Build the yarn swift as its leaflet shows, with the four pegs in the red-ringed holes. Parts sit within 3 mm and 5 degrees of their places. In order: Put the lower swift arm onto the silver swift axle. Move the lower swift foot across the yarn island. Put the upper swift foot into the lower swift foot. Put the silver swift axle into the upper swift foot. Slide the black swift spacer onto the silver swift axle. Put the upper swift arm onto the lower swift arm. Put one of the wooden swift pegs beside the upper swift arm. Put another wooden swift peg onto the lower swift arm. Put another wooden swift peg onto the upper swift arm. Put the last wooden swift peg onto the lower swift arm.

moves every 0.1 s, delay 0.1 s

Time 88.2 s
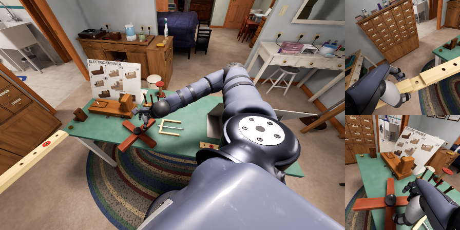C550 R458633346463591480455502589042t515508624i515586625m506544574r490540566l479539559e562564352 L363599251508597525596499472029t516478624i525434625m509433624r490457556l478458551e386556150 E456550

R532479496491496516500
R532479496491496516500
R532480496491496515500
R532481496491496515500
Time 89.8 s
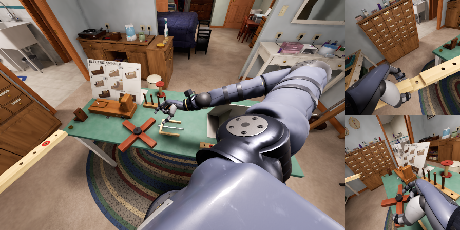C550 R484614342432557454444500583042t515508624i515586625m506544574r490540567l479539560e599550328 L363599251508597525596500472029t518478624i525434625m509433624r490457556l478458551e386556150 E456550

B480501468
L504497499 B473501456
R505498499 B466502447
Lt505454479m497518492 B460502439
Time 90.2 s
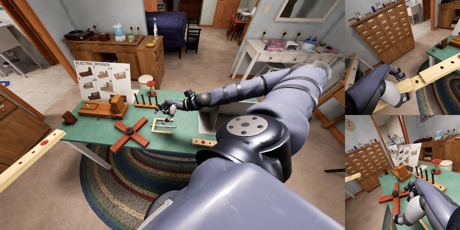C550 R484614342432557454444500583042t515508624i515586625m506544574r490540567l479539560e599550328 L363600251508597524596499472029t519478625i525434625m509434624r490457556l478458551e387556150 E456550

B455503431
L501499499 B452503426
B451503424
R501500499500501500500 B451503424
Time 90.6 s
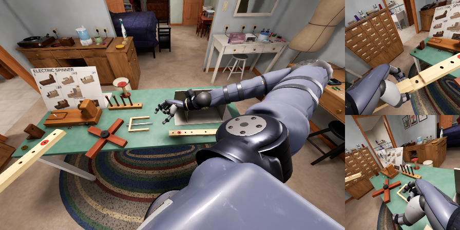C550 R484614342432557454444500583042t515508624i515586625m506544574r490540567l479539560e599550328 L363600251508597524596499472029t518478625i525434625m508434624r490457556l478458551e386556150 E456550

B452504425
L499500500 B455503429
B460503438
L498500499 B465502447
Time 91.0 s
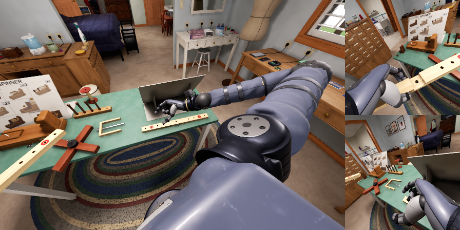C550 R484614342431557455445500584042t515508624i515586625m506544574r490540567l479539560e599551327 L363599251508597524596500472029t518478625i525434625m508434624r490457556l478458551e385556151 E456550

Lt504454479 B471502456
B478501467
R498500500 L499500500 B486501479
B494501490
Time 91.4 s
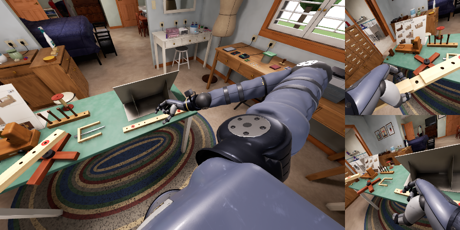C550 R484614342431557455445500584042t515508624i515586625m506544574r490540567l479539560e599551328 L363599251508597525596500472029t517478624i525434625m508434624r490457556l478458551e385556151 E456550

R497501501500499500500 L498501499 B500501488
B501501473
R500501501 L499500502 B500501453
B500501441
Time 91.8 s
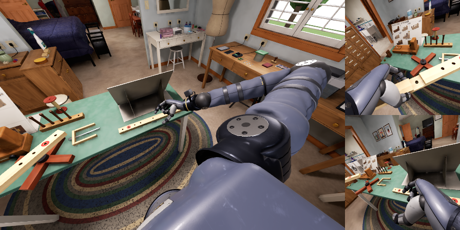C550 R484614342432557454444500583042t515508624i515586625m506544574r490540567l479539560e600551328 L363600250508597525596499472029t517478624i525434625m508434624r490457556l478458551e387556150 E456550

L504497501 B500501438
R502500500 B500501441
B500501451
B501501468
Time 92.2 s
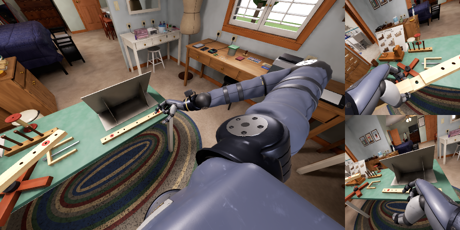C550 R484614342432557454444500583042t515508624i515586625m506544574r490540567l479539560e599550327 L363599251508597524596500472029t517478624i525434625m508434624r490457556l478458551e386556150 E456550

R499499499 B501501487
R498500499 L499499498
hold
hold
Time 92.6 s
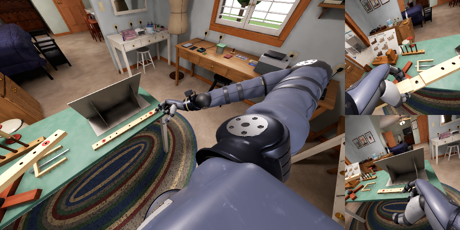C550 R484614342432557454444500583042t515508624i515586625m506544574r490540567l479539560e599551328 L363599251508597524596499472029t517478624i525434625m508434624r490457556l478458551e386556150 E456550

hold
hold
B500500500 E502500
E516500
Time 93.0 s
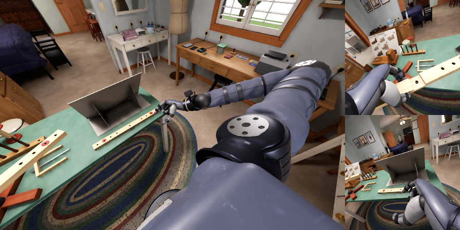C550 R484614342432557454444500583042t515508624i515586625m506544574r490540567l479539560e599551328 L363599251508597525596500472029t517478624i525434625m508434624r490457556l478458551e386556150 E456550

E543500
Lt504454479m497518493 E577500
E609500
E631500
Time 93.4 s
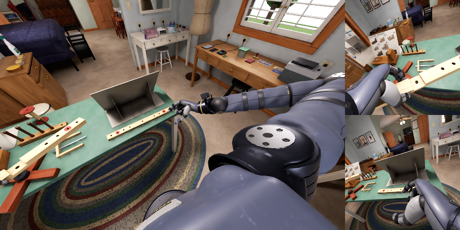C550 R506614343424557469462500593042t515508624i515586625m506544574r490540567l479539560e616551306 L370599278512597522588500453029t516478624i525434625m507433625r490457556l478458551e372556175 E468550

E641500
E637500
E620500
E591500
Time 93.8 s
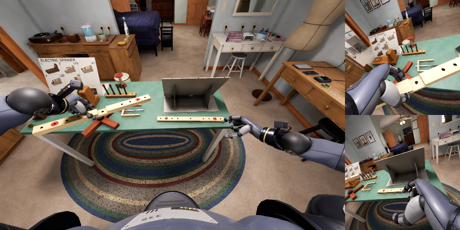C550 R566614320420557516520500598042t515508624i515586625m506544574r490540567l479539560e637551228 L417599342523597512548499412029t515478624i525434625m506433625r490457556l478458551e362556254 E501550

E556500
hold
hold
hold
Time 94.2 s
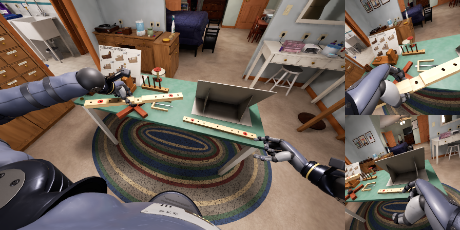C550 R586614300426557536544500590042t515508624i515586625m506544574r490540567l479539560e632551194 L446599359525597506524500403029t515478624i525434625m506433625r490457556l478458551e371556288 E516550

hold
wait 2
L495504507500501499500
L490510516500502499500
L484517526500503498500t508455480m499519492
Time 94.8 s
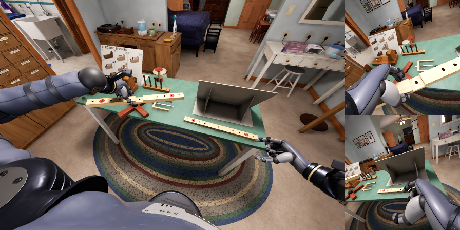C550 R586614300426557536544500590042t515508624i515586625m506544574r490540567l479539560e632551193 L446600360525597505523499403029t515478624i525434625m506433625r490457556l478458551e372556289 E516550

L480521532501504498500
L478523535501505498500
L478523536501505498500
L478523536501504497500
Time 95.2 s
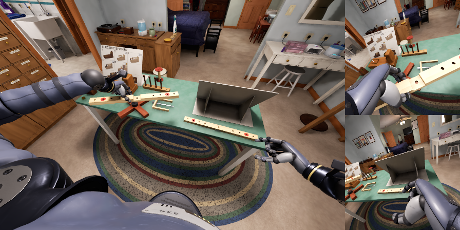C550 R587614300426557536544500590042t515508624i515586625m506544574r490540567l479539560e632551193 L439609373528596504517499401029t516478624i525434625m506433625r490457556l478458551e372557289 E516550

L478524536501504497500
L477524537501505498500
L477523537501505498500
L478523537501504498500
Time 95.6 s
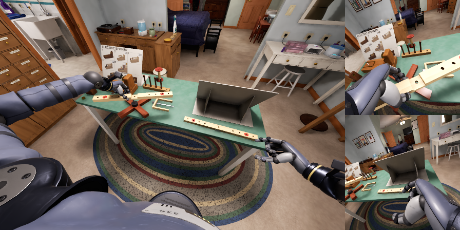C550 R587614300426557536544500590042t515508624i515586625m506544574r490540567l479539560e632551193 L429619389531595502510499401029t516478624i525434625m506433625r490457556l478458551e375561295 E516550

L478524536501504498500
L479524534501504498500t505454479
L482525530501504498500
L489523519
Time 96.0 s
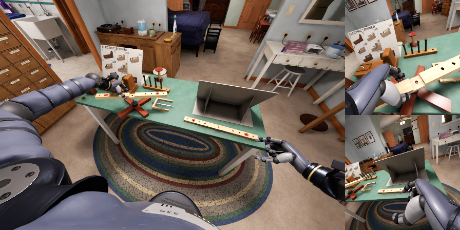C550 R587614300426557536544500590042t515508624i515586625m506544574r490540567l479539560e632551193 L420630404534594500504499400029t516478624i525434625m506433625r490457556l478458551e383567304 E516550

L495519509e511508509
L499510502
L500503500
hold
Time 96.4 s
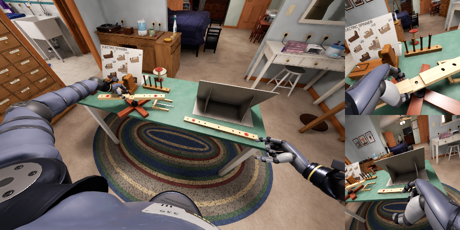C550 R587614300426557536544500590042t515508624i515586625m506544574r490540567l479539560e632551193 L417638409535594500501500400029t515478624i525434625m506433625r490457556l478458551e388572309 E516550

L500500500
hold
hold
hold
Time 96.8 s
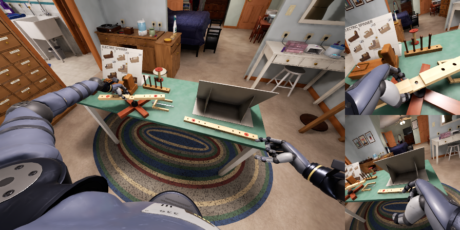C550 R587614300426557536544500590042t515508624i515586625m506544574r490540567l479539560e632551193 L417639409535594500502500400029t515478624i525434625m506433625r490457556l478458551e389572309 E516550

hold
hold
hold
hold
L501501499499500499500
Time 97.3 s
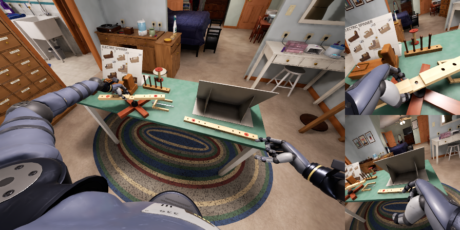C550 R587614300426557536544500590042t515508624i515586625m506544574r490540567l479539560e632551193 L417639409535594500502500400029t515478624i525434625m506433625r490457556l478458551e389572309 E516550

L502504499498500499500
L502506499
L500507499
L500508500
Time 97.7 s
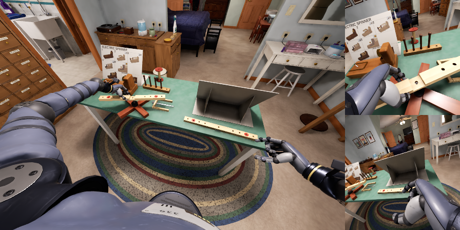C550 R587614300426557536544500590042t515508624i515586625m506544574r490540567l479539560e632551193 L417640409536593499502498400029t515478624i525434625m506433625r490457556l478458551e389573310 E516550

L500509500
L500511499
L501513499
L501513499
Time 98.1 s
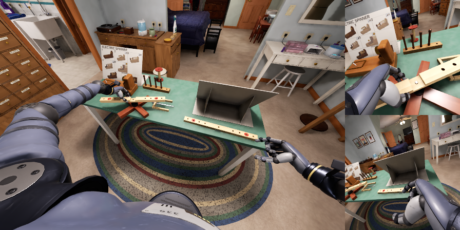C550 R587614300426557536544500590042t515508624i515586625m506544574r490540567l479539560e632551193 L417645409536593499502498400029t515478624i525434625m506433625r490457556l478458551e391575310 E516550

L500512498
L500507499
L500503500i495526489
hold
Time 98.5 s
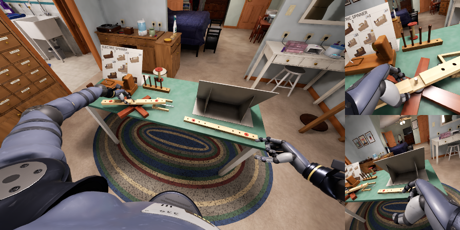C550 R587614300426557536544500590042t515508624i515586625m506544574r490540567l479539560e632551193 L417650409536593499501498400029t515478624i525434625m506433625r490457556l478458551e392578310 E516550

hold
Li500525490
hold
hold
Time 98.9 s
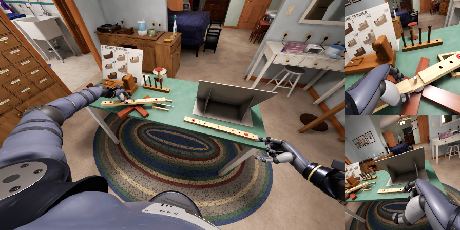C550 R587614300426557536544500590042t515508624i515586625m506544574r490540567l479539560e632551193 L417650409536593499502498400029t516478624i521433625m505433625r490457556l478458551e392578311 E516550

hold
L501500499t503465487i497519493m500514494
Lt501487497i499507498m500505498
Lt500501500i500499500m500499500
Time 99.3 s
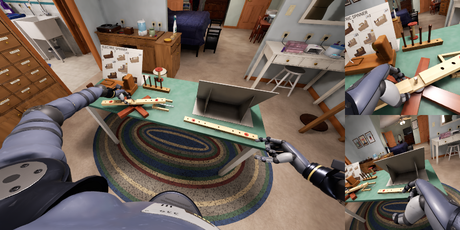C550 R587614300426557536544500590042t515508624i515586625m506544574r490540567l479539560e632551193 L418650409536593499502498400029t515478624i523433625m506433625r490457556l478458551e392578310 E516550

Lt500502500i501498500m500498500
Lt500503500i500497500m500497500
Lt500503500i500496500m500496500
Lt500508499i500490500m500490500r500502504l500501504
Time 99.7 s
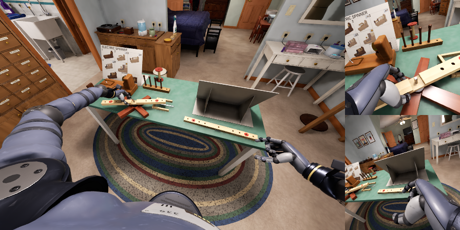C550 R587614300426557536544500590042t515508624i515586625m506544574r490540567l479539560e632551193 L418650409536593499502498400035t515481624i523430625m506431625r490457556l478458551e392578310 E516550

Lt500505500i501492500m500493500l500501503
Lt500502500r500502507l501502506
Lt500499500m500499500r500501504l500501503
L500498500t500498500r500500504l500500503
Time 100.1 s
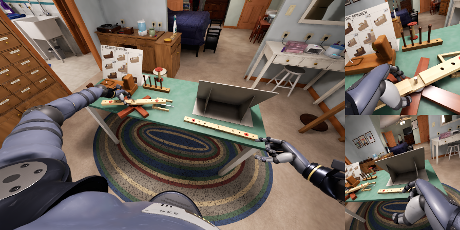C550 R587614300426557536544500590042t515508624i515586625m506544574r490540567l479539560e632551193 L418650409536593499502498400050t515487624i524422626m506422625r490459560l478460555e392578310 E516550

L500489500r500500502l500500502
L501477500r500500502
L507470498r500500502
L516469494500501500500l501500501
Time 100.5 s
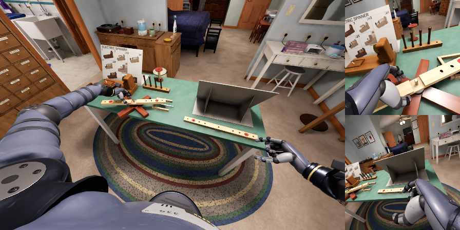C550 R587614300426557536544500590042t515508624i515586625m506544574r490540567l479539560e632551193 L418645409536593499502498400048t515485624i524421626m506422625r490459564l478460558e391576310 E516550

L531483490500503500500
L544497486500504499500e498493500
L550506484500504499500r500501500e502496504
L550506484500503499500
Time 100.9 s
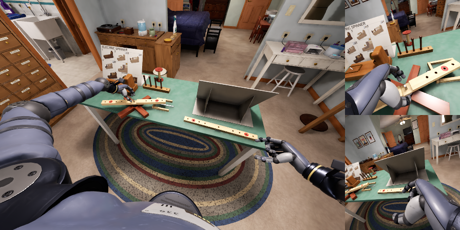C550 R587614300426557536544500590042t515508624i515586625m506544574r490540567l479539560e632551193 L430638405536593498498498400048t515485624i524421626m506422625r490459566l479461559e388571309 E516550

L550506484500503499500
L550505485500504499500
L550506484500504499500
L550506484500503499500
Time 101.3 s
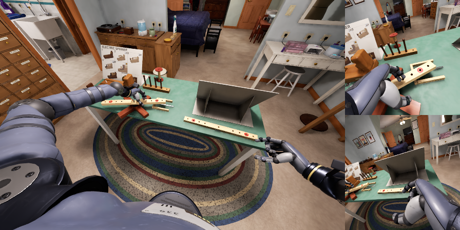C550 R587614300426557536544500590042t515508624i515586625m506544574r490540567l479539560e632551193 L452640398537593496493499400048t515485624i524421626m506422625r490460566l479461559e390572311 E516550

L550506484500503499500e515507511
L550506484500504499500e517507512
L549505484500504499500
L549506484499503499500
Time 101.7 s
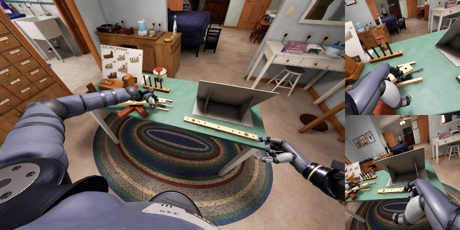C550 R587614300426557536544500590042t515508624i515586625m506544574r490540567l479539560e632551193 L473643391538592495488499401048t515485624i524421626m506422625r490460566l479461559e396575315 E516550

L550506484500503499500
L550505485500504499500
L549506484500504499500e528511512
L549505484500503499500
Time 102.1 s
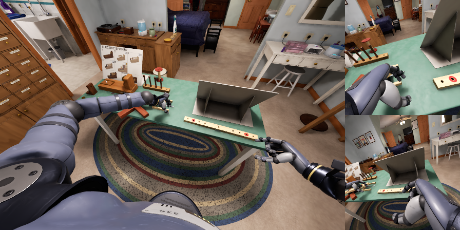C550 R587614300426557536544500590042t515508624i515586625m506544574r490540567l479539560e632551193 L495645384539592492482499402048t515485624i524421626m506422625r490460566l479461559e406581320 E516550

L550505484500503499500
L550506484500503500500
L549506485500504500500e535511508
L549506484500504499500e536509507
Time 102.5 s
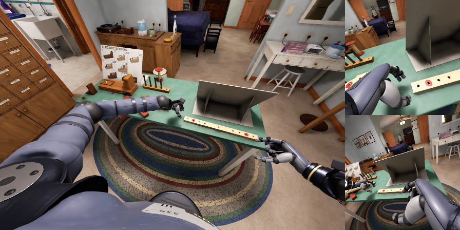C550 R587614300426557536544500590042t515508624i515586625m506544574r490540567l479539560e632551193 L516648377539592490478499403048t515485624i524421626m506422625r490460566l479461559e420587324 E516550

L549505484501503499500e537510504
L550505484501503499500e539510502
L550506484500504499500e541509501
L549506484500504499500e542508499
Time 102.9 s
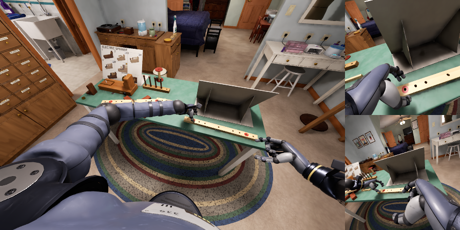C550 R587614300426557536544500590042t515508624i515586625m506544574r490540567l479539560e632551193 L538650370539591488472500404048t515485624i524421626m506422625r490460566l479461559e436591326 E516550

L548505484500503499500e542507496
L545505485500503499500e541505495
L536504489
L525502493501501499500
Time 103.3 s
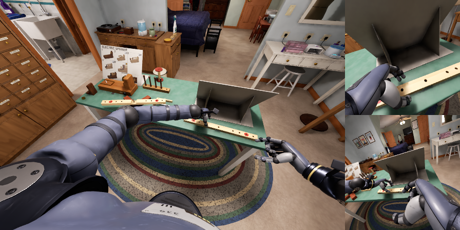C550 R587614300426557536544500590042t515508624i515586625m506544574r490540567l479539560e632551193 L558653363540591486467499406048t515485624i524421626m506422625r490460566l479461559e454594325 E516550

L513501496
L505500498500501500500
hold
hold
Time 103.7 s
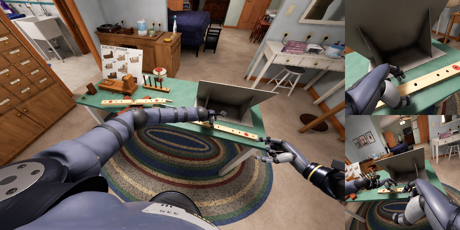C550 R586614300426557536544500590042t515508624i515586625m506544574r490540567l479539560e632551193 L566654361540591486466500406048t515485624i524421626m506422625r490460566l479461559e461594323 E516550

L500500500
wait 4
L499500500
hold
hold
hold
L500509502500499500500
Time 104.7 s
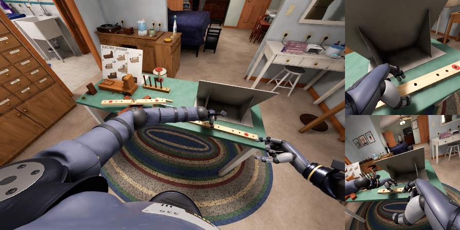C550 R587614300426557536544500590042t515508624i515586625m506544574r490540567l479539560e632551193 L566653361540591485466500406048t515485624i524421626m506422625r490460566l479461559e461594323 E516550

L500518503
L500521502
L500519502
L500511501
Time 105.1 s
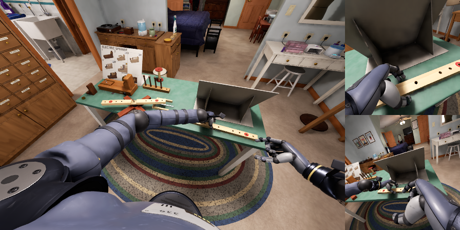C550 R586614300426557536544500590042t515508624i515586625m506544574r490540567l479539560e632551193 L566660361540591486466500406048t515485624i524421626m506422625r490460566l479461559e463597321 E516550

hold
L499503499m500499501
hold
Lt500496500i500504500m500503501
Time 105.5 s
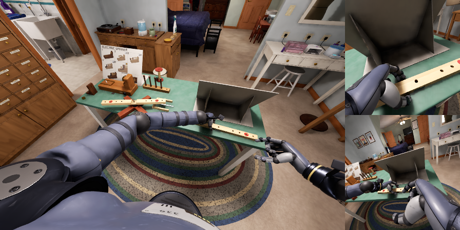C550 R587614300426557536544500590042t515508624i515586625m506544574r490540567l479539560e632551193 L566662362540591486466501406048t515485624i524421626m506422624r490460566l479461559e464598321 E516550

Lt500495500i500505500m500504501
Li500505500
Lt500496500i500506500m500504500
Lt500496500i500506500m499505500
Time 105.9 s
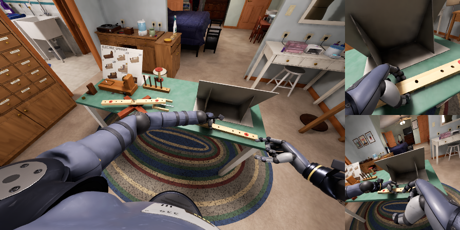C550 R587614300426557536544500590042t515508624i515586625m506544574r490540567l479539560e632551193 L566662362540591487466501406040t515481624i524427626m507424625r490460566l479461559e464598321 E516550

Lt500501500i500506500
Li500506500m499505500
Li500501500
Lm500504500
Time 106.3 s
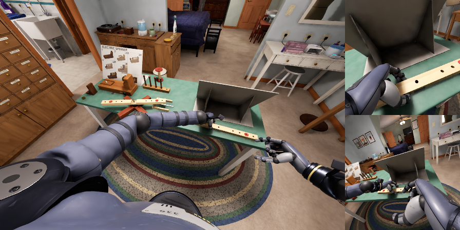C550 R587614300426557536544500590042t515508624i515586625m506544574r490540567l479539560e632551193 L566662362540591487466501406037t515481624i524432626m507427625r490460566l479461559e464598320 E516550

Lm500504500
Lm500504500
Lm499504501
Lm499504501
Lm499504500
Lm500505500
Lm500505500
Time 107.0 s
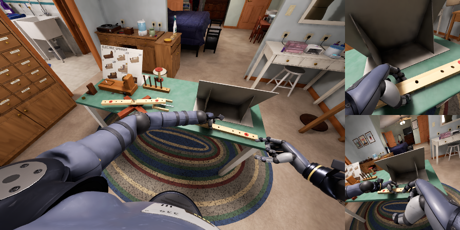C550 R587614300426557536544500590042t515508624i515586625m506544574r490540567l479539560e632551193 L566661362540591486466501406035t515482624i524431626m506431625r490460566l479461559e464598321 E516550

Lm500505500
Lt501482497i499510498m499507498r500500499l500500499
Lt503466490i498518495m499515494r500500497l500500497
Lt505454481i497523491m498521489
Lt505456481r500500497l501500498
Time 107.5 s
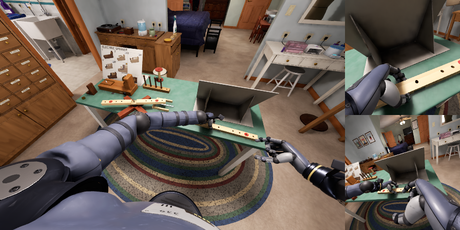C550 R587614300426557536544500590042t515508624i515586625m506544574r490540567l479539560e632551193 L566662362540591486466501406030t515479624i524434626m507433625r490460564l479460557e464598321 E516550

Lt505455481i496524491m499522490r500500497l501499498
Ll501499498
Lt505455480r500500497l500500498
Ll500500498
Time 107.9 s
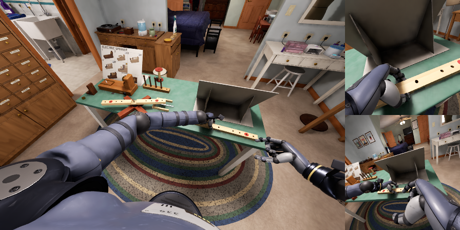C550 R587614300426557536544500590042t515508624i515586625m506544574r490540567l479539560e632551193 L566662362540590486466500406029t516478624i523434625m508434625r490460561l479460555e464598321 E516550

Lr500499497l500500498
L499500500499500497500
L497494500498499494500l500499498
L492482499498498494500r499499499e481497506
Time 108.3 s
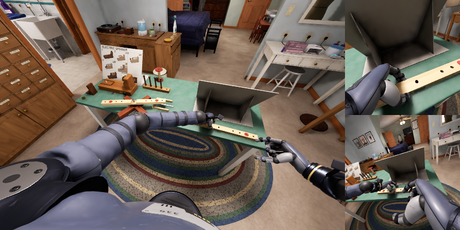C550 R586614300426557536544500590042t515508624i515586625m506544574r490540567l479539560e632551193 L566661362543589485467500406029t515478624i523434626m508434625r491459558l479460552e463598320 E516550

L486473497499496496500t504462485i498521492m497519492r499499499e474494508
L470477492499490498500t503465488i498519494m498517493l500499499e463502503
L455487487499485499500t504461485i498521493m498519492r500499499e454512495
L447492487500483500500t505457481i497523491m499521490e452513491
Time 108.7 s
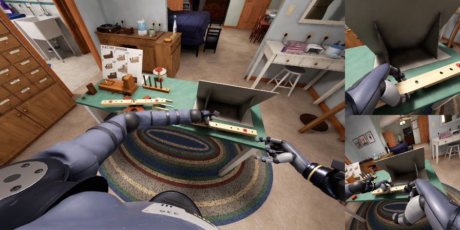C550 R586614300426557536544500590042t515508624i515586625m506544574r490540567l479539560e631551193 L556653359548587489477500403030t515478624i523434626m506433625r490459557l478458551e452598322 E516550

L446494487500482500500t506455480i497524490m499523490r500498499e455511489
L447494486500482499500e458509487
L448494485500483500500e460507485
L448494486500483500500e463505485
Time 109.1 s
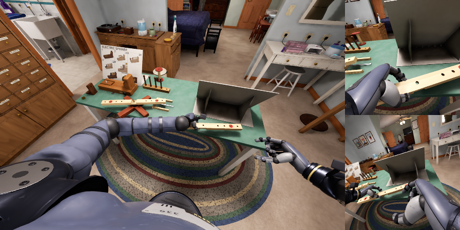C550 R586614300426557536544500590042t515508624i515586625m506544574r490540567l479539560e632551193 L534650354550586502503501400029t514478624i525434625m509433625r490457556l478458550e432603318 E516550

L447495486500482500500e464503485
L447495488500482500500e466501484
L448494490500482500500e468499484
L449494492500482500500e470497485
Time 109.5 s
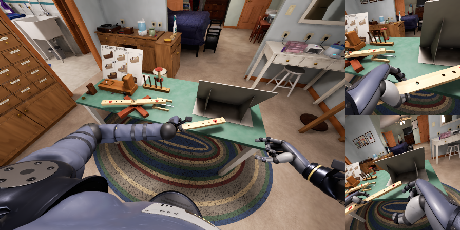C550 R586614300426557536544500590042t515508624i515586625m506544574r490540567l479539560e632551193 L511647349548586516529501404029t514478624i525435625m509433625r490457556l478458550e417605311 E516550

L450495496500482500500e473495486
L452495501500482500500e476493488
L454495505499481500500t508455480i496523491m496523489e479492490
L456494510500481500500e482492492
